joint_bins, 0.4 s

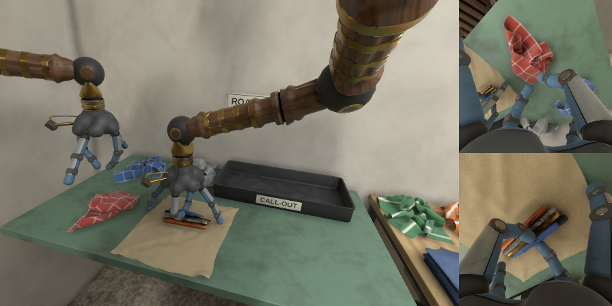R joints 14 66 -113 94 63 -71 86, 525 85 21, 0 0 -100, 100 6 0, 9, tips 0 -14 162, 121 0 175, 0 15 162, -121 0 175. L joints 78 71 -109 122 64 -85 -31, 509 359 158, 0 -1 -100, -18 98 0, 18, tips 0 19 179, 146 0 158, 0 -19 179, -143 0 160. Torso joints 479. Base. Camera -42 -196 485, 90 22 -36, 26 -96 6

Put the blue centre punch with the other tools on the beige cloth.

127 128 128 127 129 128 128 8 128 127 129 128 128 128 128 130 129 128 128 128 128 128 128 128 128 128 128 23 128 128 128 128 128 128 128 128 128 128 128 128 128 128 128 128
